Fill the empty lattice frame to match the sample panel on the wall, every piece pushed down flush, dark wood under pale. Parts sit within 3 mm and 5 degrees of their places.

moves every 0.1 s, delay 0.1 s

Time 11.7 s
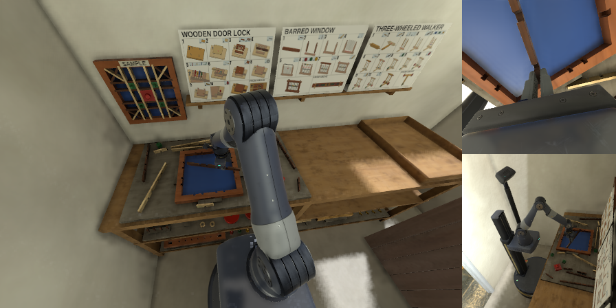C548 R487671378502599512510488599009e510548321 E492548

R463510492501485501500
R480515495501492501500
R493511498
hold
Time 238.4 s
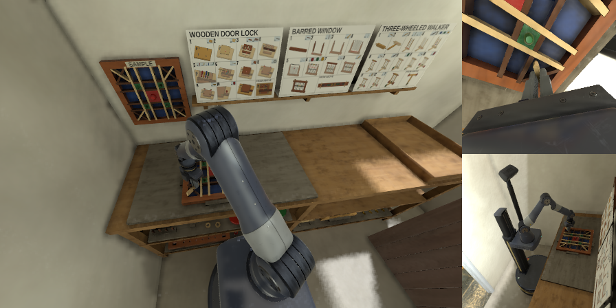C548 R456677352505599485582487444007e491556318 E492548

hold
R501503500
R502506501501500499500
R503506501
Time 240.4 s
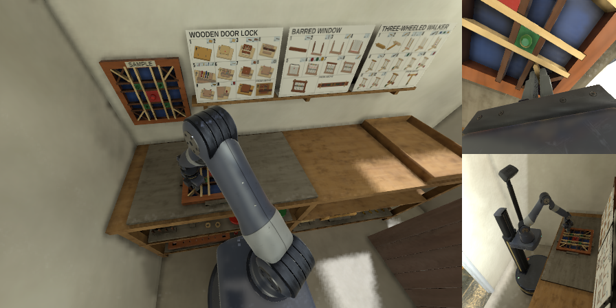C548 R456683352501600500580499441007e490555316 E492548

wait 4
R502499499
hold
hold
hold
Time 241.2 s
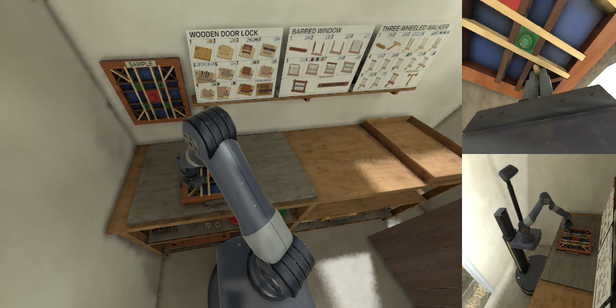C548 R456683352502600501580499441007e490555316 E492548

R501503499
R501506499
R501505499
hold
hold
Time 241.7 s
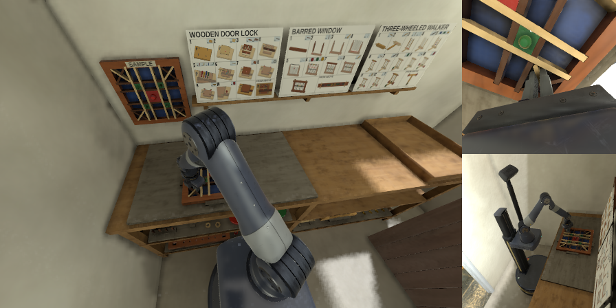C548 R456684352502600501580499441007e489556317 E492548

R501502499500500500510
R501502499500500500505
hold
hold
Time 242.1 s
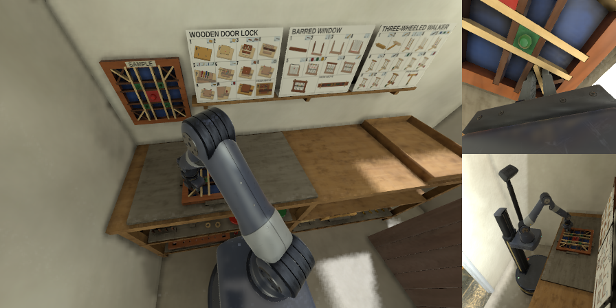C548 R456685352502600501580499441012e489556317 E492548

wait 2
R501497500
R501494500
R502482500
R506471499
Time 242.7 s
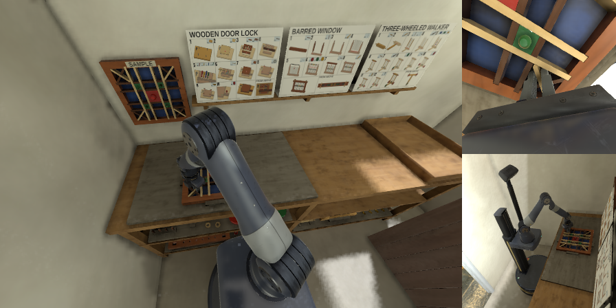C548 R456684352502600501580499441012e489555316 E492548

R524468497
R543473495
R555481494
R561489493
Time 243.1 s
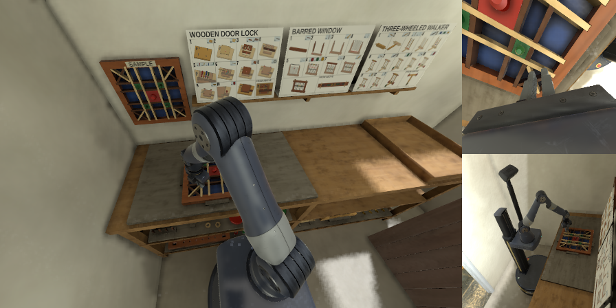C548 R466672352501600501580499441012e499546311 E492548

R562492494
R563492494
R562493493
R563493493
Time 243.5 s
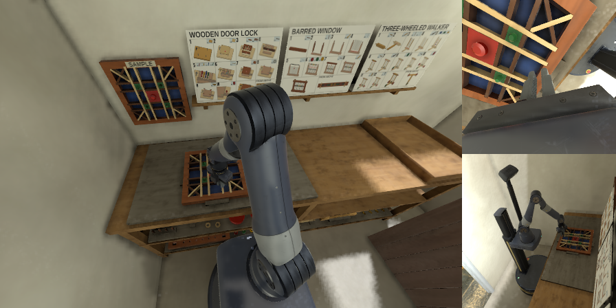C548 R492667349501600501580500441012e514538307 E492548

R563492493
R563492494
R562493494
R562493494
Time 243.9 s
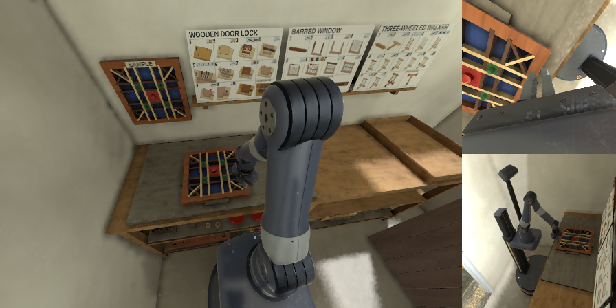C548 R519664346500600500580500441012e528533302 E492548

R562493494
R563493494
R562492494
R558493494
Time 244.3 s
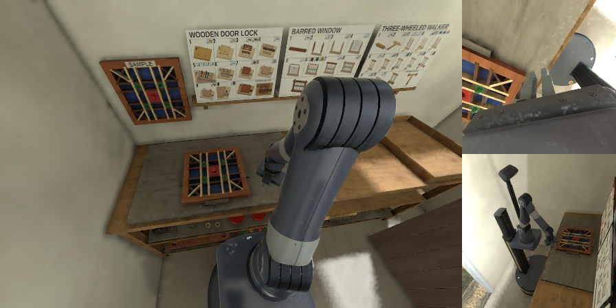C548 R545661344500600501580500441012e539531297 E492548

R547495495
R532496497
R517498499
hold
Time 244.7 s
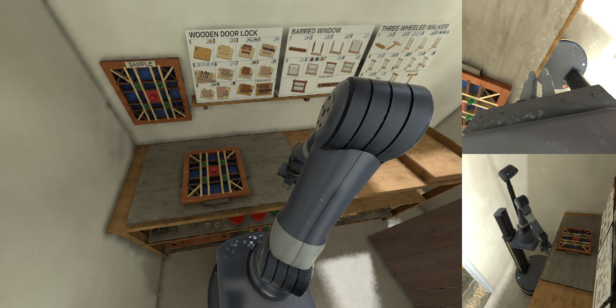C548 R565659342500600501580500441012e546531295 E492548

R501500500500500500500
hold
hold
hold
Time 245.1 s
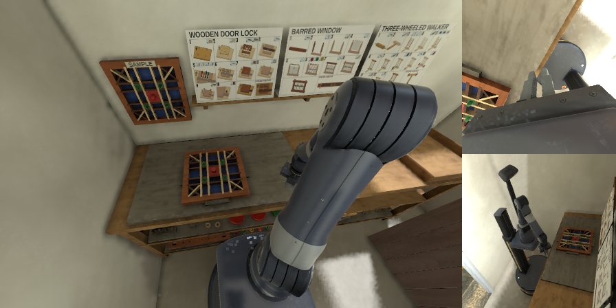C548 R567658342500600501580500441012e547531295 E492548

hold
R499500500
hold
R499500500
hold
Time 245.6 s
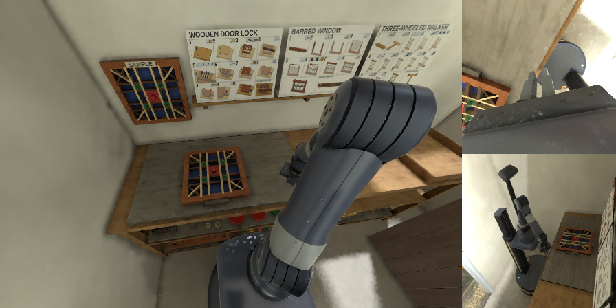C548 R566659342500600500580500441012e547531295 E492548

R500500500
hold
hold
hold
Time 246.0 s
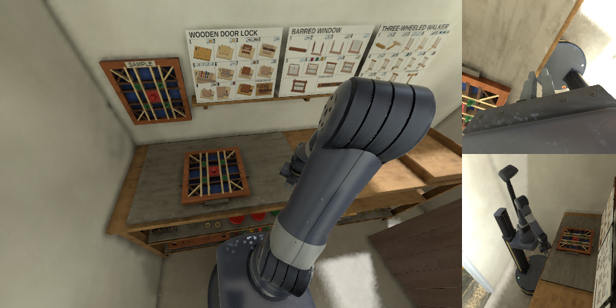C548 R566659342500600500580500441012e547531296 E492548

hold
hold
hold
hold
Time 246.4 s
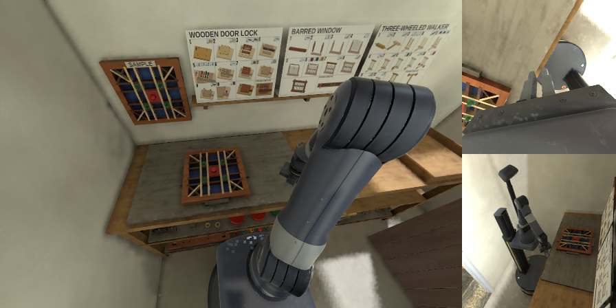C548 R566659342500600500580500441012e547531296 E492548

done
